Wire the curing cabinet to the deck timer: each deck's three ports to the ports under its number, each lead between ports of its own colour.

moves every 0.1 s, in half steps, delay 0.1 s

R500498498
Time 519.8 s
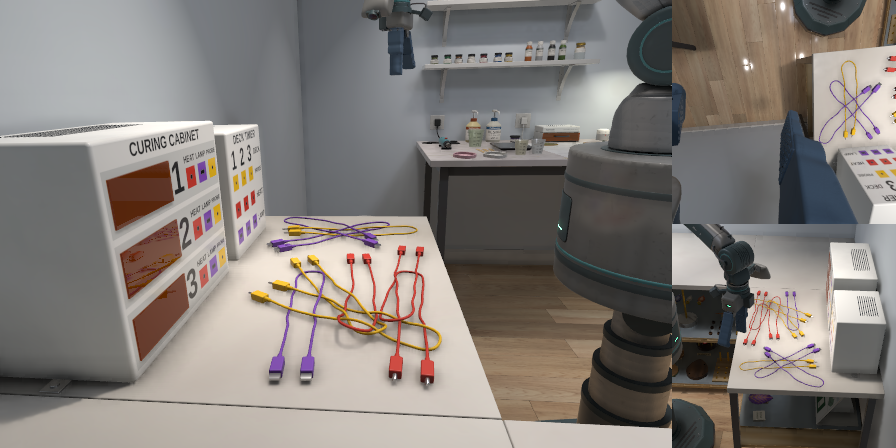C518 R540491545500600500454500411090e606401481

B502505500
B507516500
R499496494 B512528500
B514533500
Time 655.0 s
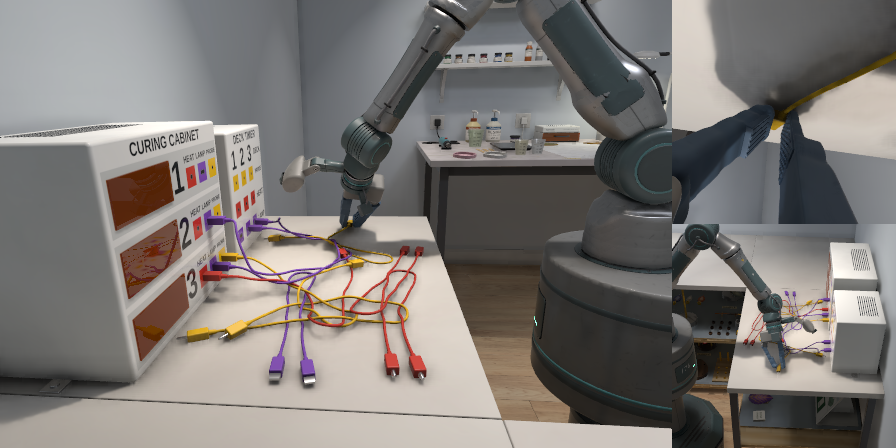C518 R504577495485580558401484496013e574453446

hold
hold
R502498500500500500515
hold
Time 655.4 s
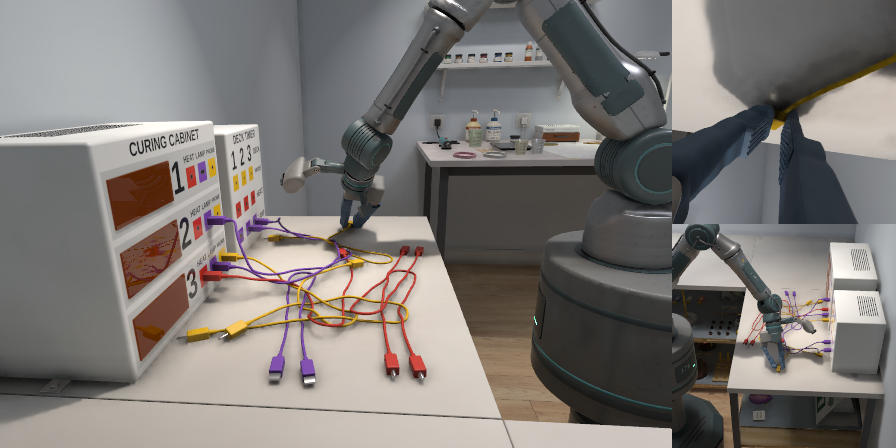C518 R504577495485580558401484496013e574453446

hold
hold
R502496500
R500490500
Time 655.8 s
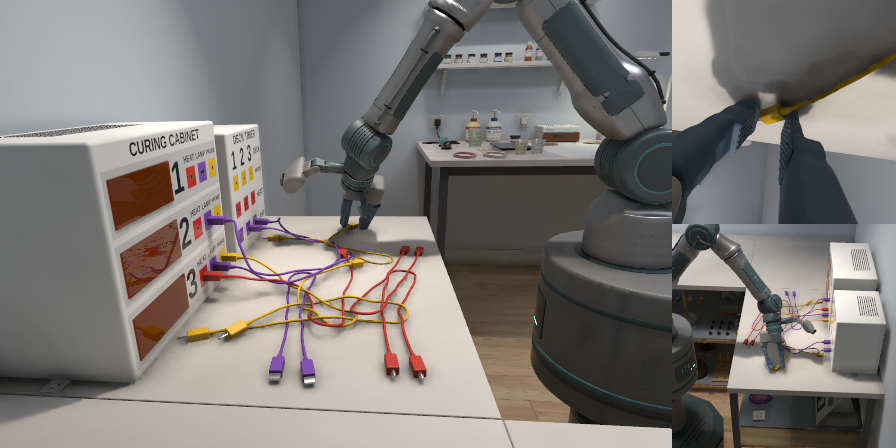C518 R504577495485580558401484496028e574453446

R498480498500500502493
R500472490
R506466481498502500500
R506466479494506499510
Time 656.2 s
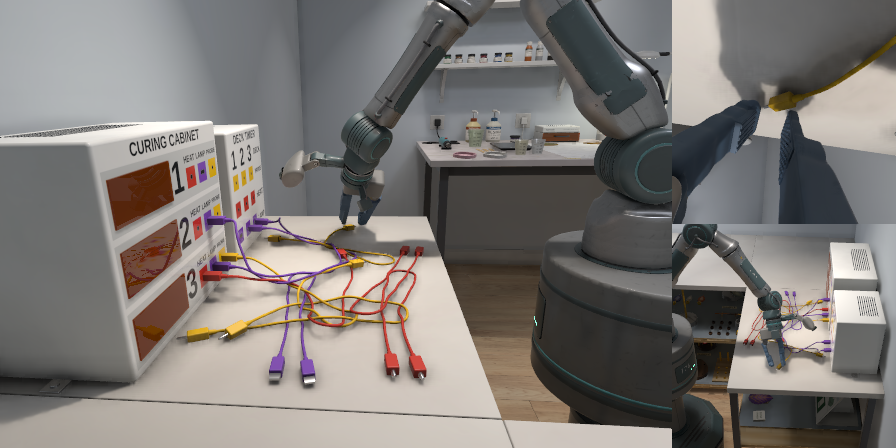C518 R504572493485580558401484496021e578451444

R501468484490512498506
R496474489482520497500
R493480493478526496500
R493490497476526497500
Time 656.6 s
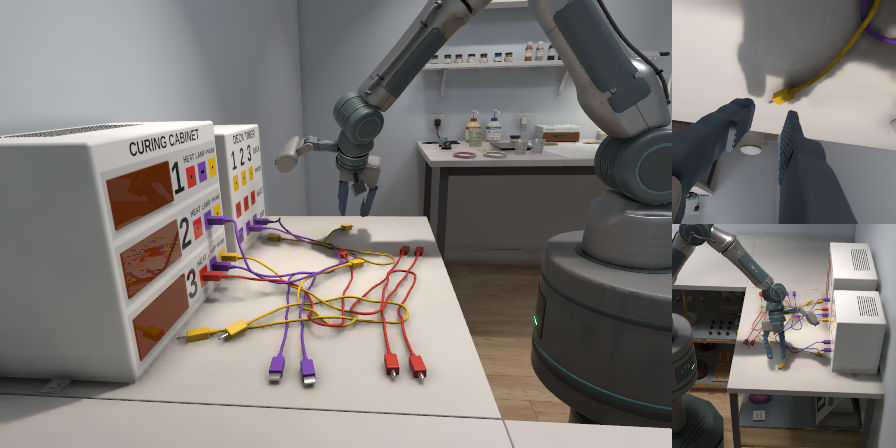C518 R503567490494587550402486512027e579450445

R494498499480522498500
R497512506486516499500
R500524508490510500500
R502528509496506501500
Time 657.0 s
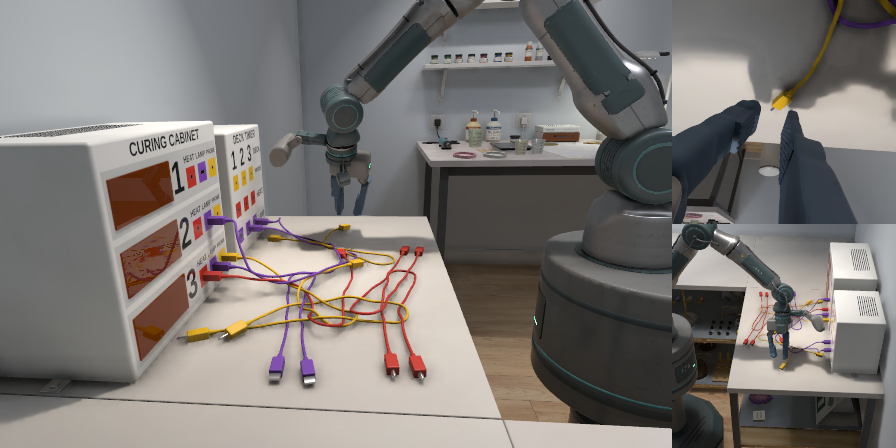C518 R502570490501592539404490525027e575453448

R503524507
R504514503
hold
hold
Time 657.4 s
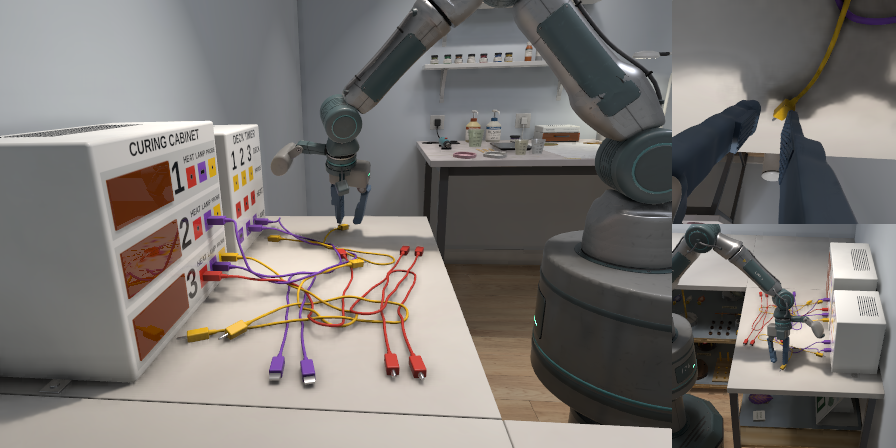C518 R502574491500592539404489527027e574454449

hold
R496498499498512500494
R491498496498524500500
R489500496500528500500
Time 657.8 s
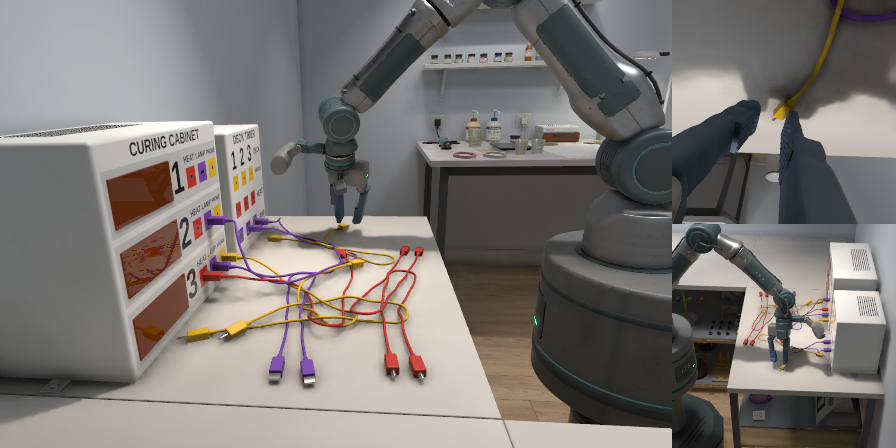C518 R501574491504592538407490535021e572456449

R491500494500528500500
R491498494500528500500
R491500496500526500500
R496504499500516500500
